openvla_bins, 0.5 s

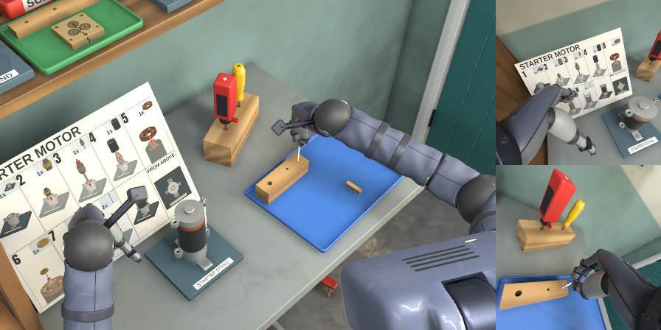R 118 -57 1419, -3 58 81, -23 -79 56, 1, tips 15 40 124, 24 56 125, 6 56 125, -10 40 64, -21 40 57. L -236 128 1131, 28 41 87, 69 55 -47, 96, tips 15 12 123, 21 -106 124, 4 -106 125, -13 -107 122, -28 -104 102. Base. Camera 1145, 1 -66 -75

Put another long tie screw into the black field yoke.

128 98 94 128 128 128 0 128 128 128 128 128 128 128 128 128 128 128 128 128 128 128 128 128 128 128 128 128 255 128 128 128 128 128 128 128 128 128 128 128 128 128 128 128 128 128 128
